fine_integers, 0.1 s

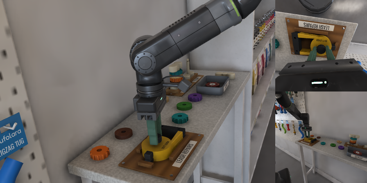R 429 307 57, 0 0 -100, -55 84 0, 30. Base. Camera -70 715 416, 76 -56 -34, -62 -78 -11
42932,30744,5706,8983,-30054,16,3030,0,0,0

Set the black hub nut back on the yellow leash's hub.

42922,30701,5437,6217,-30735,26,0,-3,16,0
